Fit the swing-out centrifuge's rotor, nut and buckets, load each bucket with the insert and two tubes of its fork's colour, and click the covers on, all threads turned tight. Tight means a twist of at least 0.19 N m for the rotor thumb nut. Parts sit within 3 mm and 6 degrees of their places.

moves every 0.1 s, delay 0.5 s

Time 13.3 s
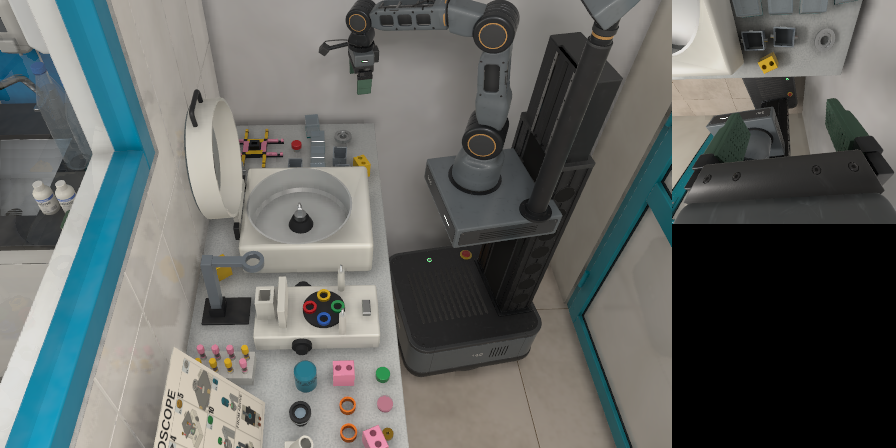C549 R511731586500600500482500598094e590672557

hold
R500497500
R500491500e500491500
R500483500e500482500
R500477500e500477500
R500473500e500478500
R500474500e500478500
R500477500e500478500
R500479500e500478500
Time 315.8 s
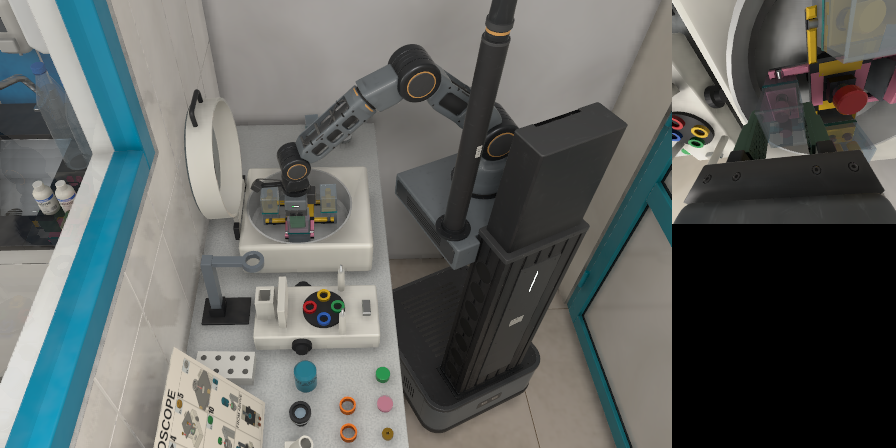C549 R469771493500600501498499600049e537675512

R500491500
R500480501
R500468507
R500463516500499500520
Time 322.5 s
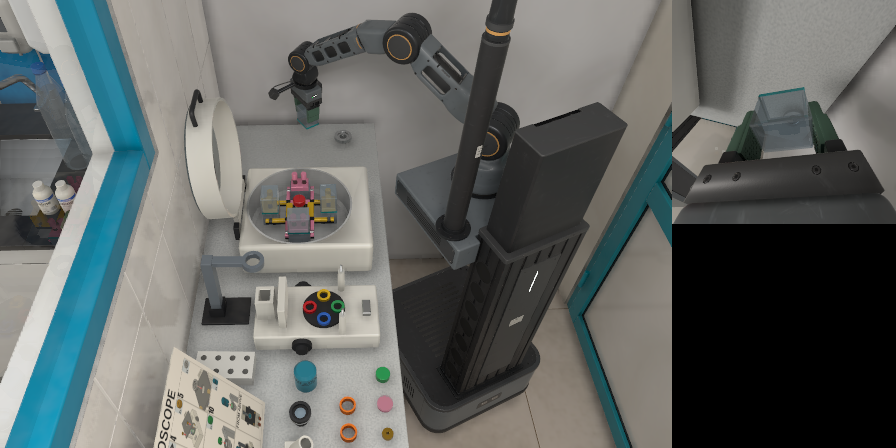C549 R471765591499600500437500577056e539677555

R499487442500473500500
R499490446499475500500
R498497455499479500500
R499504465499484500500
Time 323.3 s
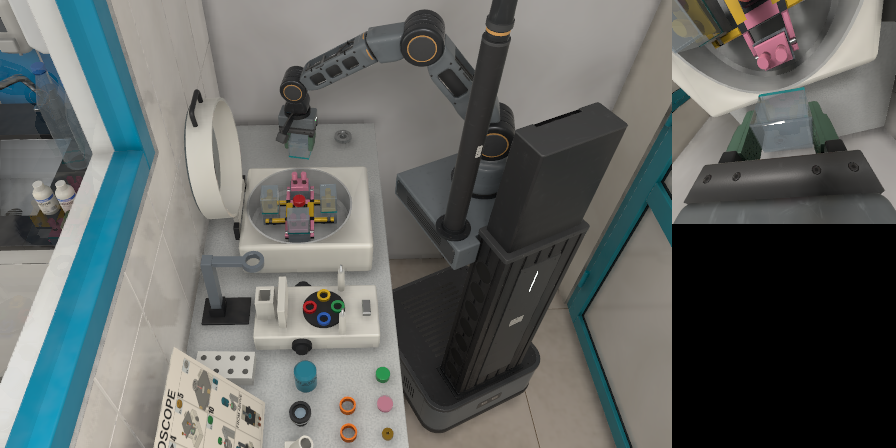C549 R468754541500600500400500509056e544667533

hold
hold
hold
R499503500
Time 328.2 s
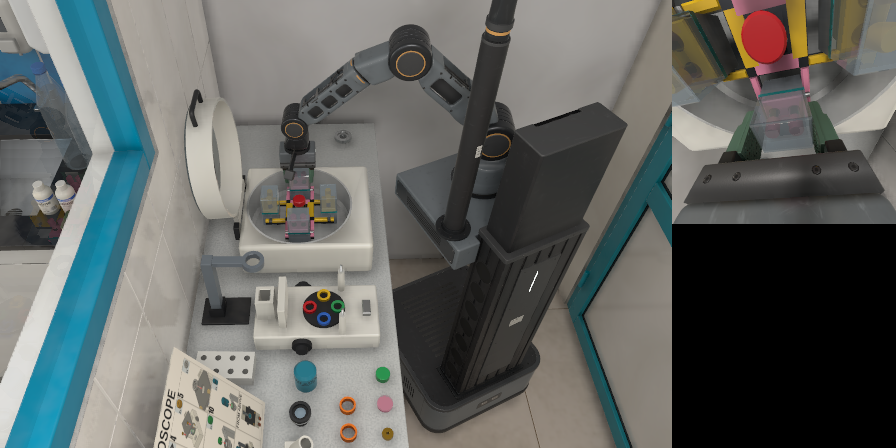C549 R468773533499600500400499497056e536673530

hold
hold
hold
R501491500
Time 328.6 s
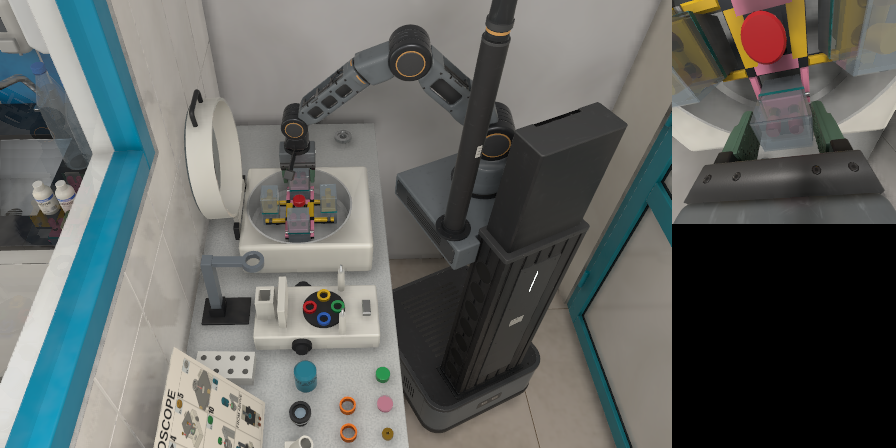C549 R468773533499600500400499497069e536673530

R501480500
R501466501
R502457501500500500511
R508451501
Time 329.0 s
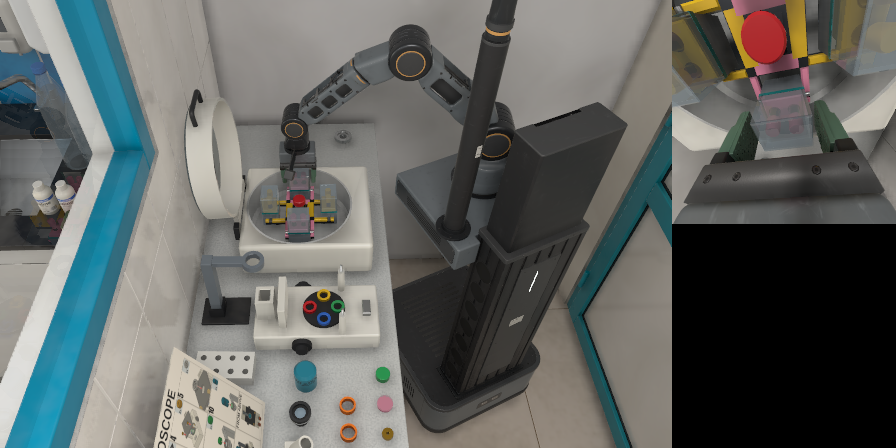C549 R468773533499600500400499497069e536673530

R516451502
R522461503500500499500
R524473503
R519484503
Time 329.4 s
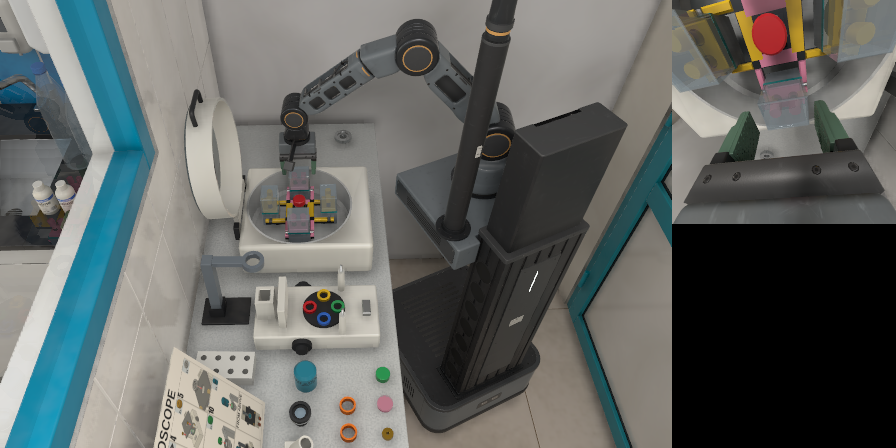C549 R468760533499600500400499497069e542668530

R514491502
R507497501
hold
hold
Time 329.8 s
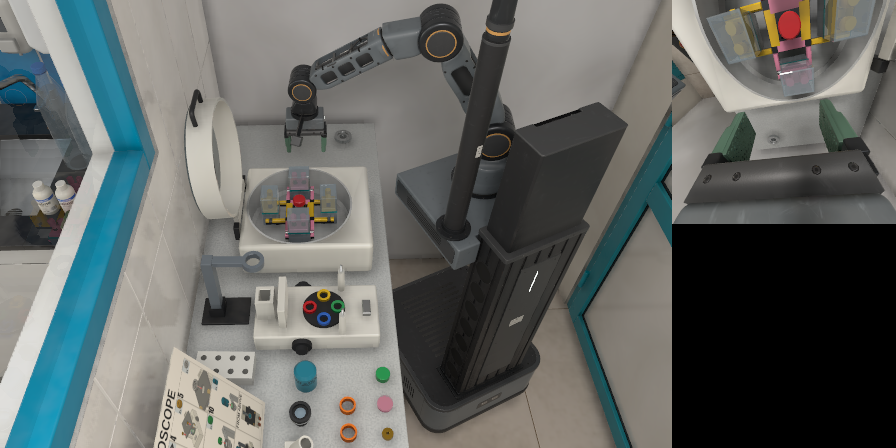C549 R477743534499600500400499497080e554659530

hold
hold
hold
hold
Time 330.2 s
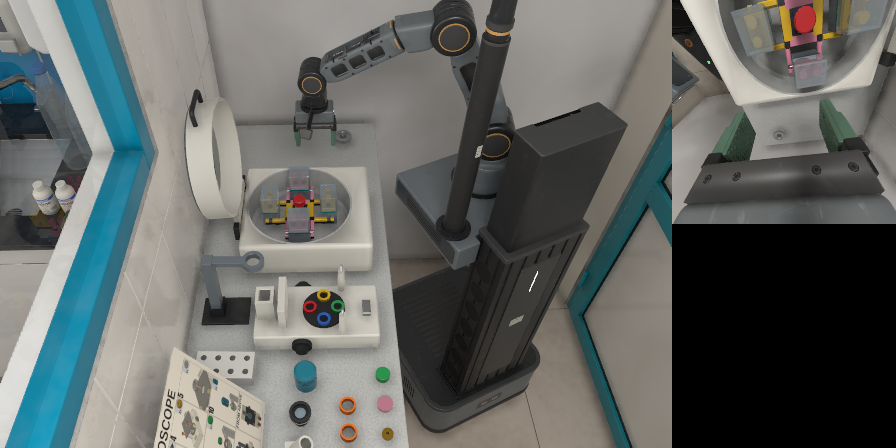C549 R481741534500600500400500497080e558657530

hold
hold
hold
hold
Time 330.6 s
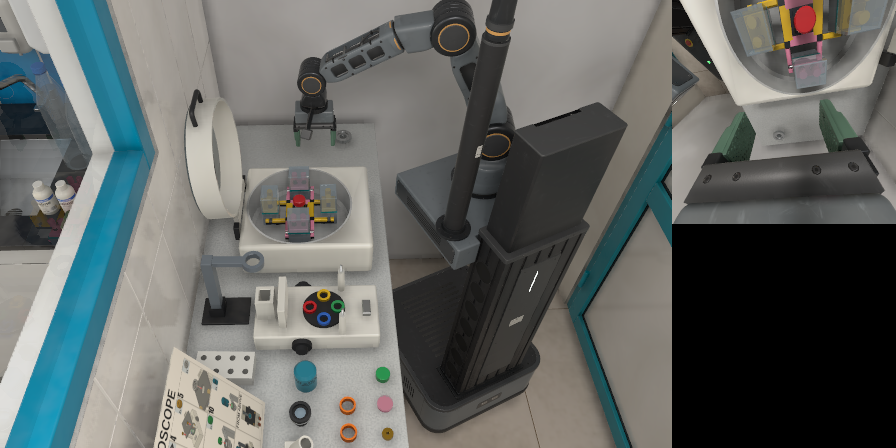C549 R480741534500600500400500497080e558657530

hold
hold
hold
hold
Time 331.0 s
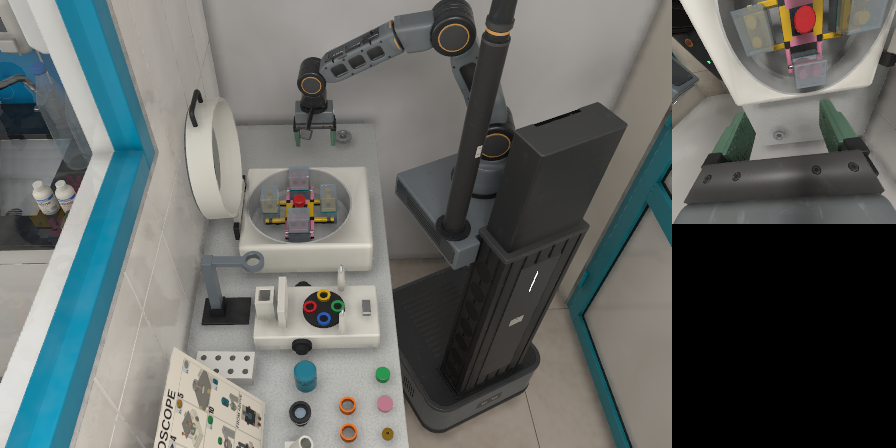C549 R480741534500600500400500497080e558657530

done
